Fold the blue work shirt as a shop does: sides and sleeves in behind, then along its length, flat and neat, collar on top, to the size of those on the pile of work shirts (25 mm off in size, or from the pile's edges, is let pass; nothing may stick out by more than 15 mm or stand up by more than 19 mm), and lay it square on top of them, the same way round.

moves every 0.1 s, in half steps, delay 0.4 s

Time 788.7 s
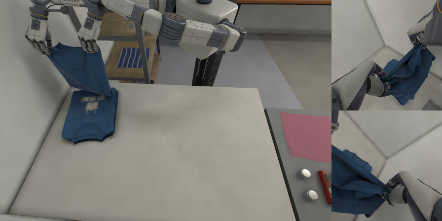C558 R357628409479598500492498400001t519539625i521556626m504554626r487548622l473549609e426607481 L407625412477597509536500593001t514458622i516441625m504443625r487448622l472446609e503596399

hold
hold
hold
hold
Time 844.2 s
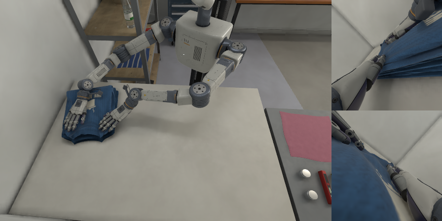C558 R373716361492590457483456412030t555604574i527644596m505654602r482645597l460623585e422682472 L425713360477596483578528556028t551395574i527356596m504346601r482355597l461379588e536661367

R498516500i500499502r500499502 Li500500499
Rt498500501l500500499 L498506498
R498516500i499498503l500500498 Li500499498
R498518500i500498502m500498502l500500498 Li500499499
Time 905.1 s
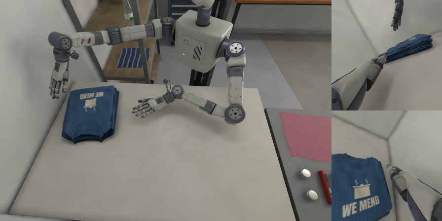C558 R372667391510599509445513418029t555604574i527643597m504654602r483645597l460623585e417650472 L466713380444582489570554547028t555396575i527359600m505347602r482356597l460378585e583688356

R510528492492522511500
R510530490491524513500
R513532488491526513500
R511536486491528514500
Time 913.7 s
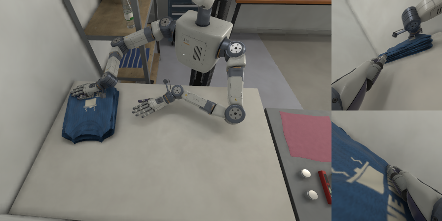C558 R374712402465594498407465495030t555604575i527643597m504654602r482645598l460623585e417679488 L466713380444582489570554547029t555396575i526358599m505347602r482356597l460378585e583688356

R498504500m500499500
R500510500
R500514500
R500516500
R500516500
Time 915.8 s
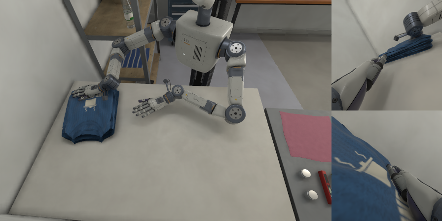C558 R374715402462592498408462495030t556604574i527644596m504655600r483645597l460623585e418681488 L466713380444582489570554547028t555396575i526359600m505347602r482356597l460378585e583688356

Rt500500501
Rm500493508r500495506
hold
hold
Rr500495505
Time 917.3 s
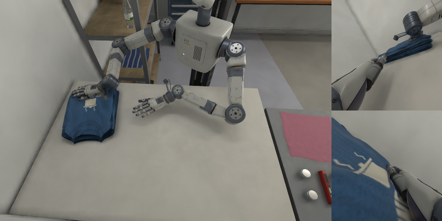C558 R374714402462592498408462495029t556603574i527642598m504652603r482644599l460623585e418681488 L466713380444582489570554547028t555396575i526359600m505347602r482356597l460378585e583688356

R500468500i500502497m500501500r500503498 L495496497
R500464500500496498500i500504496m500503496r500503497 L493494496
R500462498501492494500 L491492496500498498500e487486495
R502458492502486490500m501500499r500501498 L483490492499498496500
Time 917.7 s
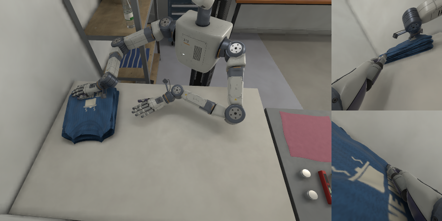C558 R374711402464593499407464495025t556604574i527640601m504648608r482641601l460623585e418679488 L465712379444582489570554547028t555396575i526359600m505347602r482356597l460378585e583687355

R504454482502478488500m501504494 L474490489497498495500
R505452475503474486500e493468496 L464490485497496493500
R508448471503474484500 L457486481495496493500
R508446471503474484500 L449486479495498493500
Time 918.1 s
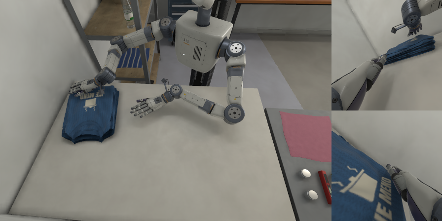C558 R375702401468595497406468489026t556604574i527644597m504648608r482644598l460623585e416675488 L463710378445583489570553547028t555396575i526359600m505347602r482356597l460378585e580685355

R508448473503472484500 L447490479497498493500
R502450480506470483500 L449494481497496493500e452478507
R498452487507470485500 L452496484497496495500e453480509
R495454493507468485500 L454498487497498495500
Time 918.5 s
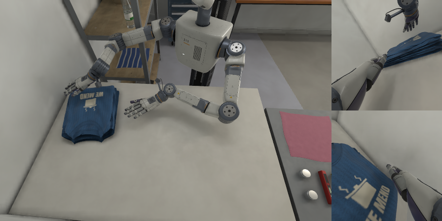C558 R376692396478597495407478472027t556604574i527644597m505650606r482645597l460623585e415671487 L455708375449585485572551547028t555396575i526359600m505347602r482356597l460378585e574682355

R495458495507468487500 L455500489497500495500
R493460496507470487500 L457498489497500495500
R491462496507472487500 L459498490497498495500
R491466496506474489500 L461500490497498495500
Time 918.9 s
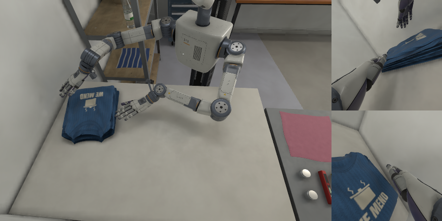C558 R377682392491600497413490451028t556604574i527644597m505650606r482645597l460623585e415665484 L444707371453587483573549548028t555396575i526359600m505347602r482356597l460378585e563677356

R490470498506476491500 L463500492497500495500
R490472498506478491500 L465500493
R490476498506480491500 L469498494498498498500
R490478498506480493500 L473500494496498497500
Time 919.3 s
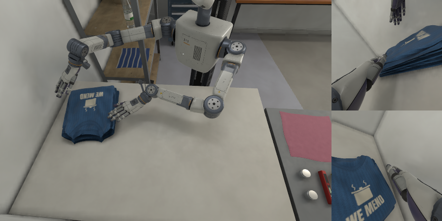C558 R376673391501600501426502433028t556604574i527644597m505650606r482645597l460623585e415659480 L435707368457588481575547547028t555396575i526359600m505347602r482356597l460378585e554675359

R490480500506482493500 L474500497496500497500e477486512
R490484500506486493500 L476500497498500498500
R492486500503488495500 L478498496
R492488500503488496500 L482500496500498498500
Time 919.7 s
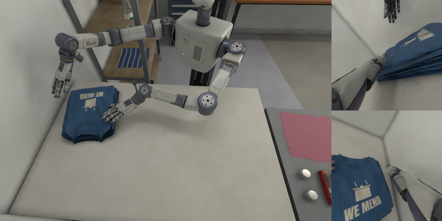C558 R374668391508600506439510422028t556604574i527644597m505650606r482645597l460623585e416654475 L428706367460589479576545547028t555396575i526359600m505347602r482356597l460378585e547673363

R492488500503488496500 L482500496498498498500
R494492499503492496500 L486500499
hold
hold
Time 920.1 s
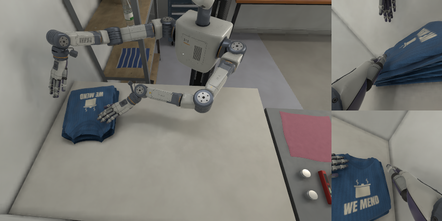C558 R372664391512599511449516415028t556604574i527644597m505650606r482645597l460623585e418648468 L423707366462590478577544547028t555396575i526359600m505347602r482356597l460378585e541671366

R500500500
hold
L500504500
L500508500
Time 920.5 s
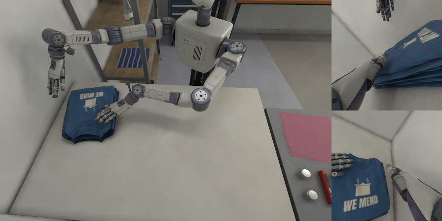C558 R371663391513598513453517413028t556604574i527644597m505650606r482645597l460623585e420645465 L421707365463590477577544547028t555396575i526359600m505347602r482356597l460378585e539671367

L500514500
L500522500500502500500
L500526500
L500528500
L500522502
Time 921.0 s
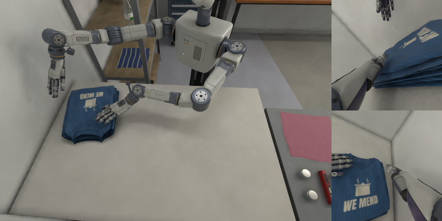C558 R371663391513598513453517414028t556604574i527644597m505650606r482645597l460623585e420645465 L421708365462590477577544547029t555396575i526358600m505347602r482356597l460378585e539672367

L500514502
L500508500
Li501498497
Li501497496
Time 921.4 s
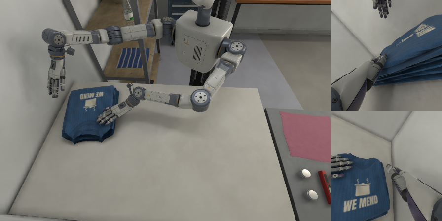C558 R371663391513598513453517414028t556604574i527644597m505650606r482645597l460623585e420645465 L421713366462590478577544546029t555396575i526358600m505347602r482356597l460378585e539674368

hold
Li501497495
L500506500
L500514500i500497495
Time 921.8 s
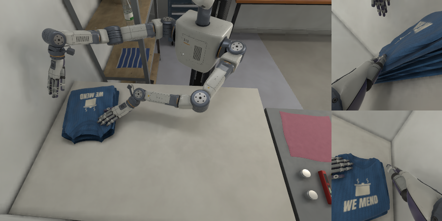C558 R371663391513598513453517414028t556604574i527644597m505650606r482645597l460623585e420645465 L421715366462590478577544546029t555396575i527358599m505347602r482356597l460377585e539676369

L500520500i500497495
L500522500i500498495l501500501
L500522500500500498500t501500500i501497493
Li501498494r501500501
Li500500499r501501502
Lt501502502i500502504m500502502l501502503
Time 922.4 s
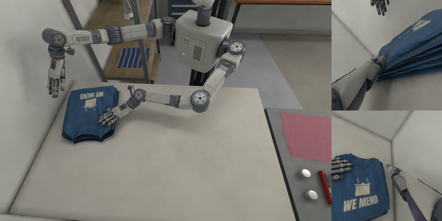C558 R371663391513598513453517414028t556604574i527644597m505650606r482645597l460623585e420645465 L421716366462590477577544546030t555396574i527356597m505346602r482355597l460377584e540677369

Lt501502503r501502503l501503503
L498518500i500502504m500502503
Lt501502503i499502503r501503503l501503503
Lm500503503
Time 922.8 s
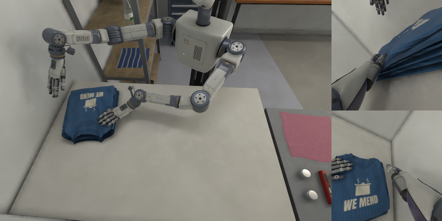C558 R372662391513598513453517414028t556604574i527644597m505650606r482645597l460623585e420645465 L421717366461589477576545546030t555395573i527354591m504345600r482354596l460375583e540678369

Lt501502503i499501502l501503504
L500520498t501502503
Lt501502503i500501502m500502502
Lt502503503l501503504
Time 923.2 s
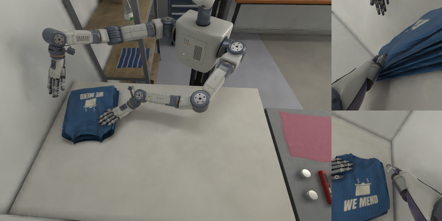C558 R372662391513598513453517414028t556604574i527644597m505650606r482645597l460623585e420645465 L421717366461589477576546546029t555395573i527356596m504346602r482354597l460376584e540678369

Lt500502504i500502502r500502503
L500520500t501502503l501504504
hold
Lt501503503
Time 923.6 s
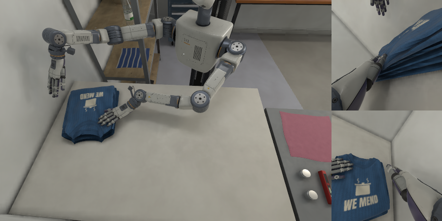C558 R372662391513598513453517414028t556604574i527644597m505650606r482645597l460623585e420645465 L421717366460589477576546546029t556396574i527356596m504347602r483355597l460377584e540678369

Ll502503503
L498502498500500498500t501502503
L498496500501500494500r501502502
L500492500
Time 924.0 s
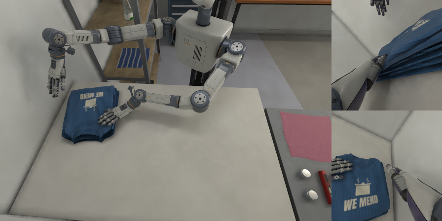C558 R372662391513598513453517414028t556604574i527644597m505650606r482645597l460623585e420645465 L421717366460589477576546546029t556396574i527357597m504347602r482355598l460377585e540678369

L502480500t500501500i500499499m500499500r500501500
L502470500t500500499m500499499r500500499l500500501
L500470500502502500500t500499498m500499499r500498498l500499500
L504476501l499498498
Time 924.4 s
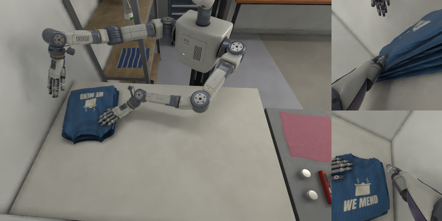C558 R371663391513598513453517414028t556604574i527644597m505650606r482645597l460623585e420645465 L421716366461589477576545546030t556398576i527357598m504348603r483356599l461379586e539677369

L520484502503500505500t499499499m500501500
L537490508503500507500t499499499l499499498e538504475
L561494512503502507500m500501500e556510466
L578496518505502507500m500495494e573514462
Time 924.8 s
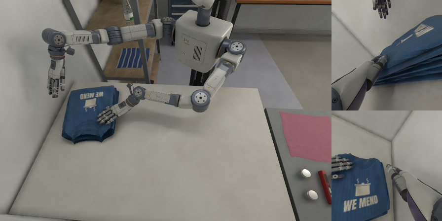C558 R371663391513598513453517414028t556604574i527644597m505650606r482645597l460623585e420645465 L421710366462590478577544546029t556397575i527357597m504349605r483355598l461379587e540674368

L590498520505502507500e581518463
L593500523505502507500e584520468
L585502521505502507500e579518475
L575506521505502507500m500501500
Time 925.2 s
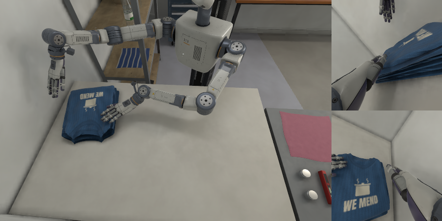C558 R371663391513598513453517414028t556604574i527644597m505650606r482645597l460623585e420645465 L429708368458588479576546546027t555396574i527357597m504353609r483355598l460378585e547675363

L565510519503504507500m500497496
L560514518503504507500
L552516515503502507500
L544516513501502506500
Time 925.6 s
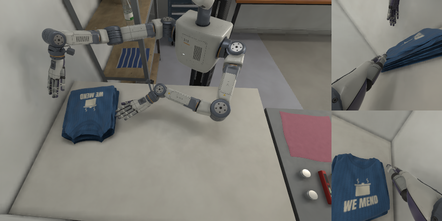C558 R371663391513598513453517414028t556604574i527644597m505650606r482645597l460623585e420645465 L448707372452586483573550547028t555396574i527357597m504350606r483355598l460377585e565679356

L538516514501502504500
L534516511502502502500e535510501
L529514510502500502500e529506500
L523510509502500502500
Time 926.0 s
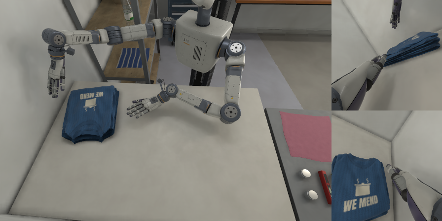C558 R371663391513598513453517414028t556604574i527644597m505650606r482645597l460623585e420645465 L461710376447584485571553546028t555396574i527357597m504350606r483355598l460377585e578685355

L513506505m500501500
hold
Lm500496495
hold
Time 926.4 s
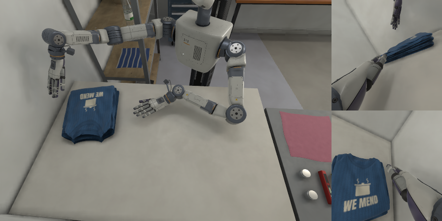C558 R371663391513598513453517414028t556604574i527644597m505650606r482645597l460623585e420645465 L468713379445582486570555546028t555396574i527357597m504350606r483355598l460377585e585688356

hold
hold
hold
hold
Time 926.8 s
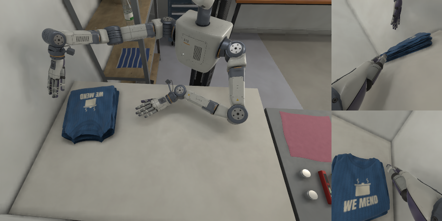C558 R371663391513598513453517414028t556604574i527644597m505650606r482645597l460623585e420645465 L470714379444582487570555546026t555396574i527357597m504353609r483355598l460377585e587688356

hold
hold
hold
hold
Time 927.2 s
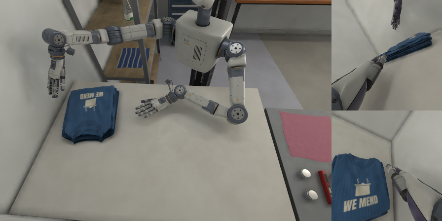C558 R371663391513598513453517414028t556604574i527644597m505650606r482645597l460623585e420645465 L470714379444582487570555546028t555396574i527357597m504350606r483355598l460377585e587688356

hold
hold
hold
hold
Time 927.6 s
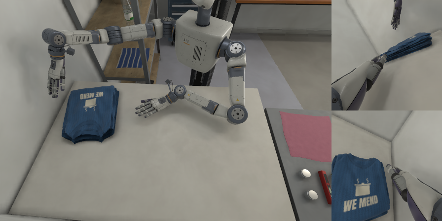C558 R371663391513598513453517414028t556604574i527644597m505650606r482645597l460623585e420645465 L470713379444582487570555546028t555396574i527357597m504350606r483355598l460377585e587688356

hold
hold
hold
hold
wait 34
done
